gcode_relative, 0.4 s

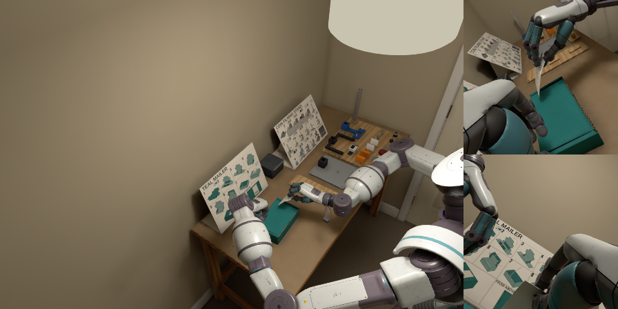R 708 20 168, 72 10 -68, 68 9 73, 0, tips 22 51 153, 30 69 154, 6 68 154. L 740 227 149, 0 -1 -100, -22 98 -1, 24, tips 22 -36 153, 30 -80 155, 6 -80 155. Base. Camera 35 973 1493, 56 -49 -66, -71 -70 -8

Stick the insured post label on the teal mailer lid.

T1 G91 G1 X-25.5 Y41.1 Z-3.1 A0.0 B-0.8 C0.3 S0.2
